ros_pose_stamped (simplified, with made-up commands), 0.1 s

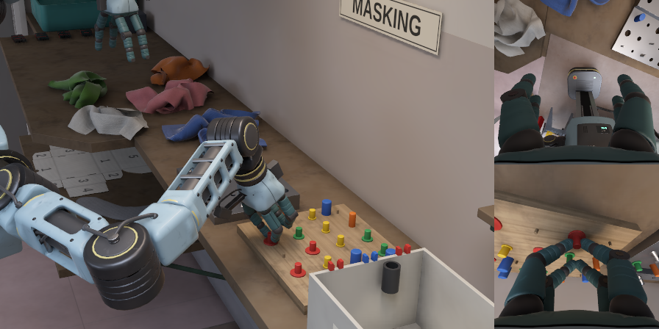R 461 -425 45, 44 -4 -90, 9 100 0, 6, tips 18 -11 131, 19 12 131, -19 4 131, -19 -7 131. L 486 103 271, 0 0 -100, 0 -100 0, 112, tips 19 66 131, 19 -66 131, -19 -66 131, -19 66 131. Base. Camera -342 -1242 667, 61 68 -40, 75 -67 0
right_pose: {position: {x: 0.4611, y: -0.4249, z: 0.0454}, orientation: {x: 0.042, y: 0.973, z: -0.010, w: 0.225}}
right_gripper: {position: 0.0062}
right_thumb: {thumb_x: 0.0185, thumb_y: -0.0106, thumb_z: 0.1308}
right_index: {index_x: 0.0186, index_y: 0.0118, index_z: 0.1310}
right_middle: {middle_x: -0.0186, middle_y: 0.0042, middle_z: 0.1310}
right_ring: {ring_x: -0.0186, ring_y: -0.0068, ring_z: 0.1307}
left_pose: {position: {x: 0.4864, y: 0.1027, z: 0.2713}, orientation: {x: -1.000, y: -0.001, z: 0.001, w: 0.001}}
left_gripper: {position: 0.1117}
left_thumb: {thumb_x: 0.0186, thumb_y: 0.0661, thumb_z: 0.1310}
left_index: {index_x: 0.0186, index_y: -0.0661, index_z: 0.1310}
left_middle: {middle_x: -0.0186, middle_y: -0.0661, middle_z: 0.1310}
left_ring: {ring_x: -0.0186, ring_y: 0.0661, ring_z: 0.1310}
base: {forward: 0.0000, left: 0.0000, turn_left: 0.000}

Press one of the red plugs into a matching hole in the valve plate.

right_pose: {position: {x: 0.4623, y: -0.4128, z: 0.0654}, orientation: {x: 0.029, y: 0.974, z: -0.007, w: 0.225}}
right_gripper: {position: 0.0000}
right_thumb: {thumb_x: 0.0184, thumb_y: -0.0006, thumb_z: 0.1264}
right_index: {index_x: 0.0186, index_y: -0.0044, index_z: 0.1242}
right_middle: {middle_x: -0.0186, middle_y: -0.0111, middle_z: 0.1227}
right_ring: {ring_x: -0.0186, ring_y: 0.0075, ring_z: 0.1235}
left_pose: {position: {x: 0.4862, y: 0.1028, z: 0.2714}, orientation: {x: -1.000, y: -0.001, z: 0.001, w: 0.000}}
base: {forward: 0.0000, left: 0.0002, turn_left: 0.000}
